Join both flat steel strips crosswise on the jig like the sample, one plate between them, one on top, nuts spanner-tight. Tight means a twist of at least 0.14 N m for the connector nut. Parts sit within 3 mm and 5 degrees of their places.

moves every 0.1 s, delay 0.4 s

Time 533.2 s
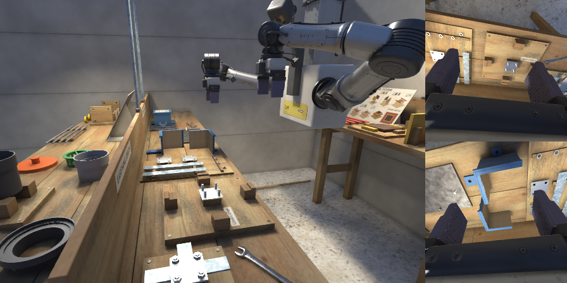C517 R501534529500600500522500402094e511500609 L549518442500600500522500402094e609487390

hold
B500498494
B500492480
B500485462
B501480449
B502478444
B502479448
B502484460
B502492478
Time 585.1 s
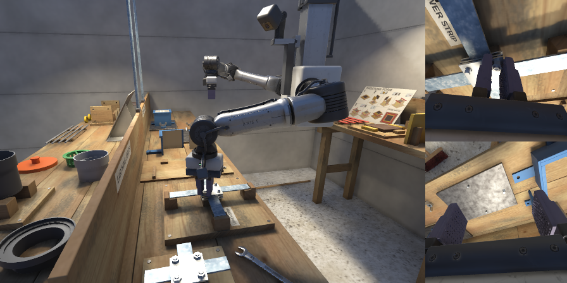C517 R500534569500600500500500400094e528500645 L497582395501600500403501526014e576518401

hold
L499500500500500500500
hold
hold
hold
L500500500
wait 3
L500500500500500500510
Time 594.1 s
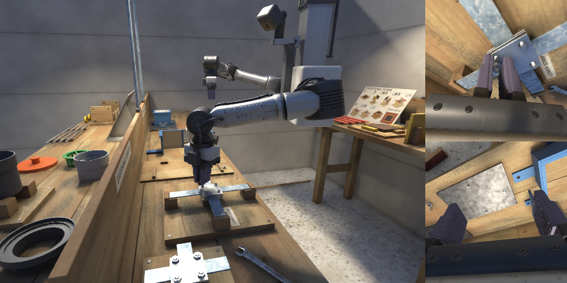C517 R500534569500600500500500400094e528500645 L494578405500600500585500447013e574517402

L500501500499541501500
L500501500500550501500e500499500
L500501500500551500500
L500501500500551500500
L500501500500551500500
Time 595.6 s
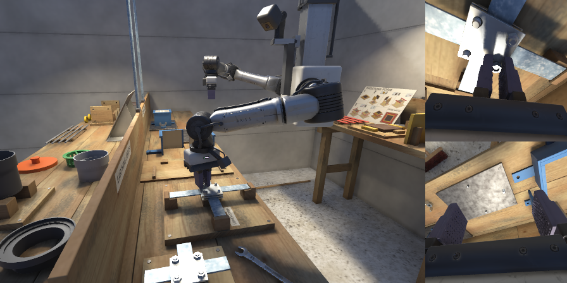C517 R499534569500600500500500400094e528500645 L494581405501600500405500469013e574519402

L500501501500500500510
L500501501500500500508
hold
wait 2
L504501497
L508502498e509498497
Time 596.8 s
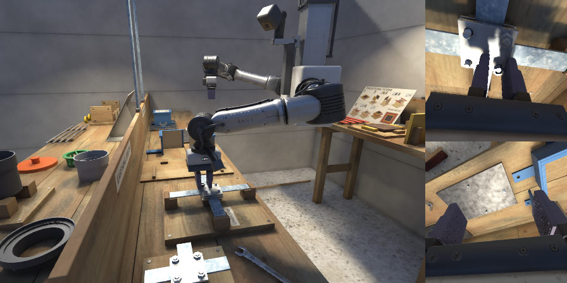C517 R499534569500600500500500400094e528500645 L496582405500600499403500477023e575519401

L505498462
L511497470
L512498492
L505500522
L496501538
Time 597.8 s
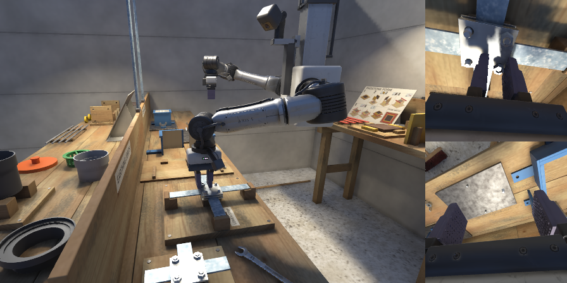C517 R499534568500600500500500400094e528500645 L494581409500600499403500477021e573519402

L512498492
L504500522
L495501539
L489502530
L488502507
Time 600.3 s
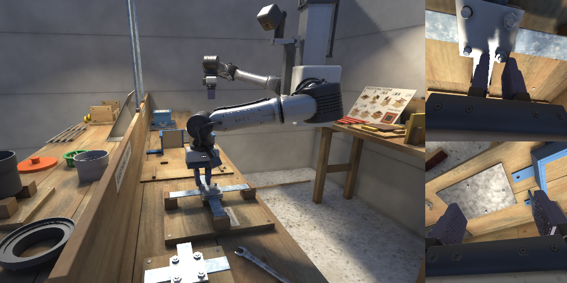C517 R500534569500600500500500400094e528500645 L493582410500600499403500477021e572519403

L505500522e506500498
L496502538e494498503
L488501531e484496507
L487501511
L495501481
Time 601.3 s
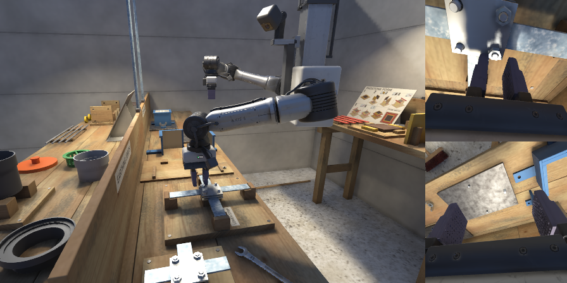C517 R500534570500600500499500400094e528500645 L493582406501600501403501477022e573519403

L493501516
L497500505
hold
hold
hold
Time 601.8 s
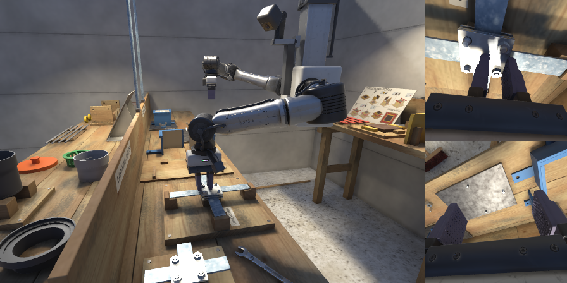C517 R500534569500600500500500400094e528500645 L494582405500600500403500477021e574519402

hold
L500500500500478500500
L500500499500459500488e499496501
L500500499500470500500
hold
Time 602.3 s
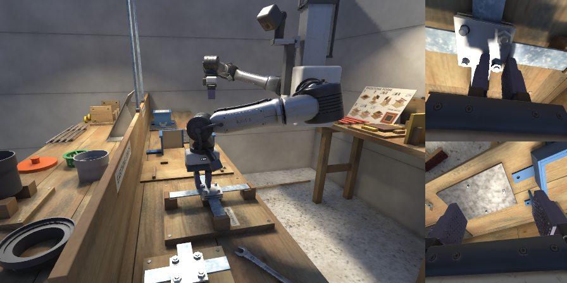C517 R500534569500600500500500400094e528500645 L494582405500600500403500477021e574519402

hold
L500500500500500500500
hold
L500500500500503500500
L500500500500517500500
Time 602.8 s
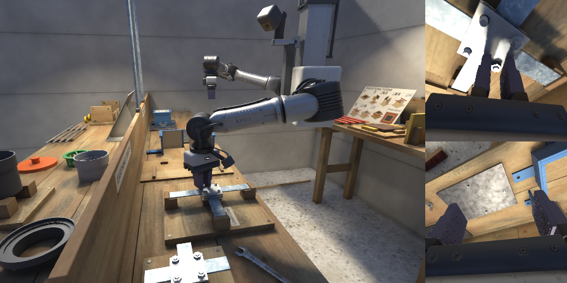C517 R500534569500600500500500400094e528501645 L494582405500600500419500441013e574518402

L500500500500533500500
L500500500500540500500
L500500500500539500500
L500500500500524500504
L500500500500508500500
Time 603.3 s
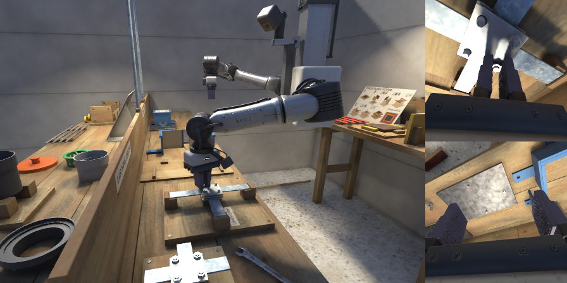C517 R500534569500600500500500400094e528501644 L494582405500600500410500456014e574518402

hold
hold
hold
hold
L500500500500500500510
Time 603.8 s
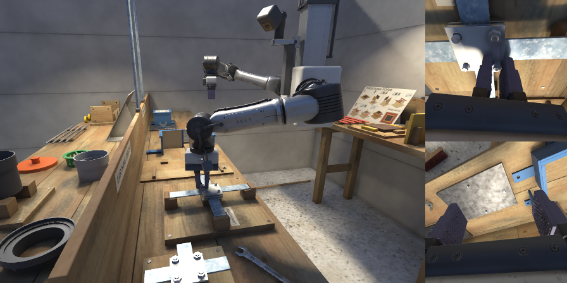C517 R500534569500600500500500400094e528501645 L494582405500600500400500500014e574519402

L500500500500500500506
hold
hold
L500495503500499500500
L501487508500496500500
L502484521500491500504e501492500
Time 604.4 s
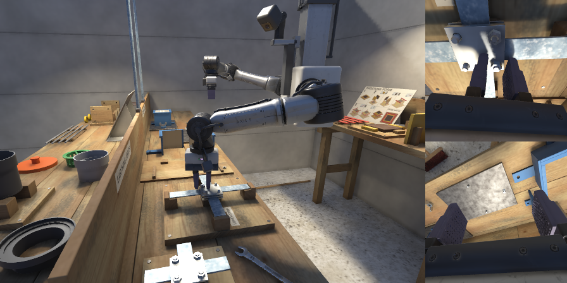C517 R500534569500600500500500400094e528501645 L494582405500600500400500500024e574519402

L504488539500483500500
L505494552500478500500
L505500556500476500500
L505504557501475500500
L506505557501474500500e483496508
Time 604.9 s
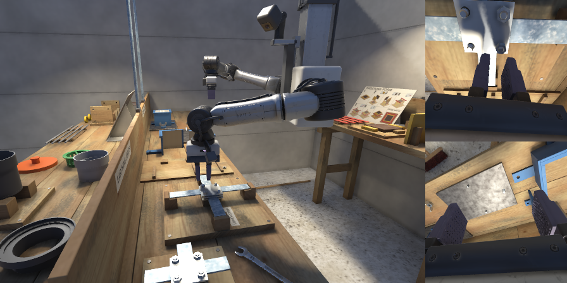C517 R500534569500600500500500400094e528501645 L495576414500600499401500485020e575517402

L506505557500475500500e479493511
L505506557500475500500
L505506556501475499500
L506505557501475500500
L506506557501474500500e470496521
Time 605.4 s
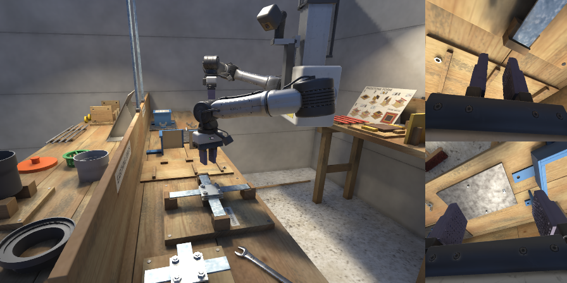C517 R500534569500600500500500400094e528500645 L498577446500600499419499442024e567515405

L505506556501474500500
L505506555500475500500
L506507553500477500500
L505508544501481500500
L503509529501487500500e483501518
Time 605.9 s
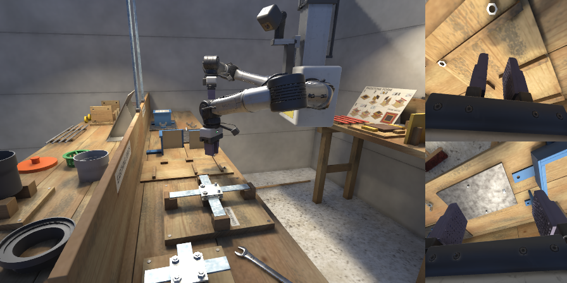C517 R500534569500600500500500400094e528500645 L501581477500600500455500411024e551513416

L501507514500493500500
L500503504500497500500
hold
hold
hold
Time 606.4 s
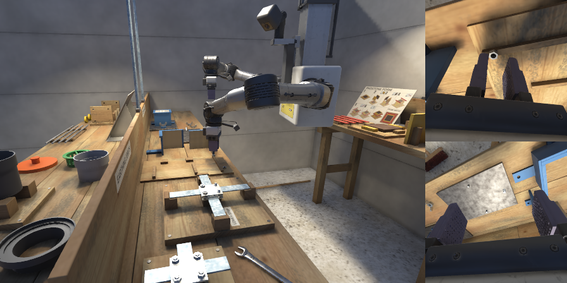C517 R500534569500600500500500400094e528500645 L503585497500600500484500401024e539514428

hold
L499507500500499500500
L499515500500498500500
L500516501500498500500
L500513501
L500508500
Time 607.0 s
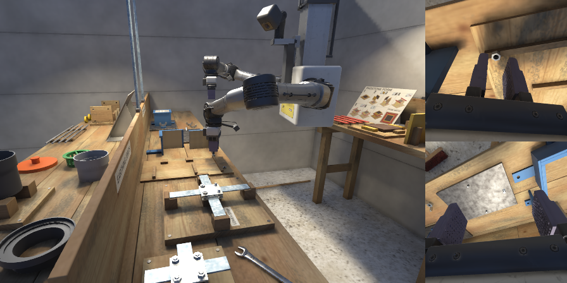C517 R500534569500600500500500400094e528500645 L503585497500600500485500401024e538515428

L500503499
hold
L500500500500500500485
L500500500
hold
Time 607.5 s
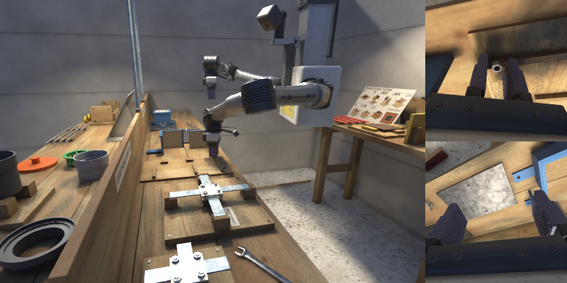C517 R500534569500600500500500400094e528500645 L503592497500600500487500401024e537518429

hold
hold
hold
hold
L500500500500500500496
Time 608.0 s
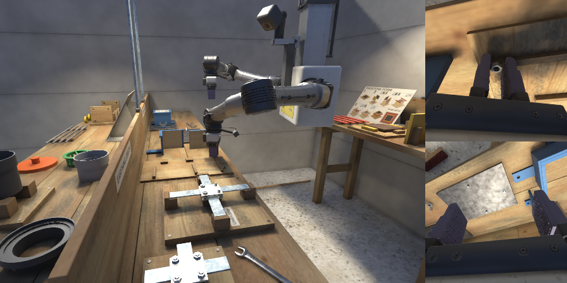C517 R500534569500600500500500400094e528500645 L503592497500600500487500401013e538518429

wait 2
L500490494500498500500
L500480484500495500500
L501479466500489500500
L502483450500484500500e534491467
L503488442500481500500e539495466
L502492440500480500500e540499469
L502495440500480499500
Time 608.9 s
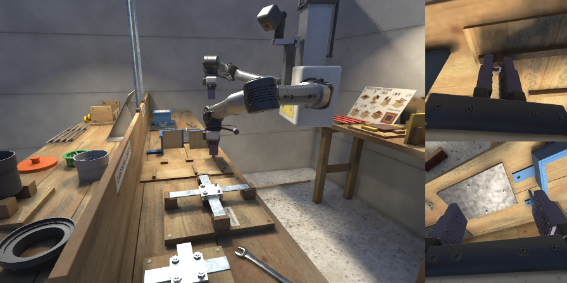C517 R499534569500600500500500400094e528500645 L502586492500600500493500400013e543516423

L502495440500480500500
L502494439499480500500
L502494439499481500500
L501495440499481500500e530502487
L501495440500480500500e526501490
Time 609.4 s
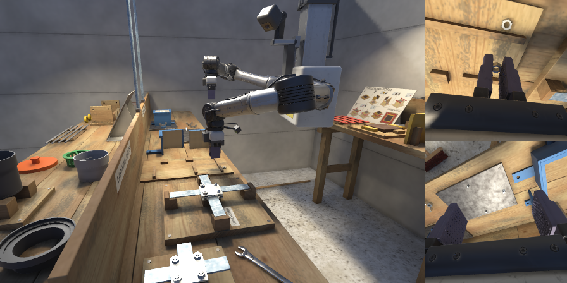C517 R500534569500600500500500400094e528501645 L504581460500600501529501404013e566516406

L501494440500480500500
L502495440499480500500
L502496441499481500500
L502498445500482500500
L501502459500487500500
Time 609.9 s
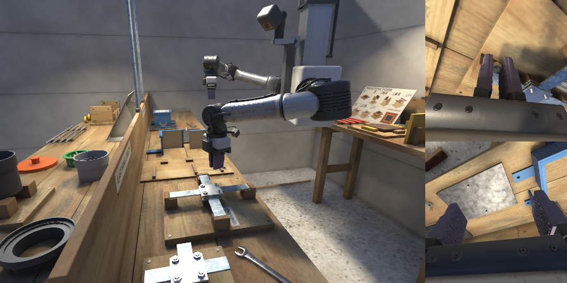C517 R499534569500600500500500400094e528500645 L505578426500600501563501422013e582518399

L501505475499492500500
L500503490499496500500
L499501498
hold
hold
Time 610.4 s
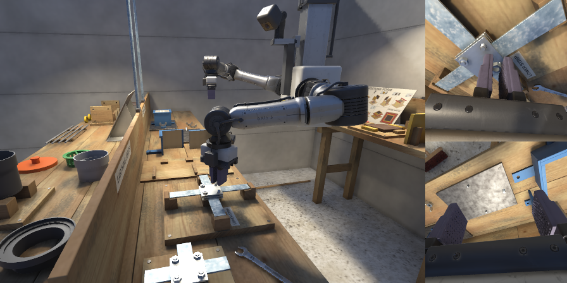C517 R500534569500600500500500400094e528500645 L507577399500600501584500445013e587520397

L500504500
L500508500
L500508500
L500506500500504500500
L500503500500522500500
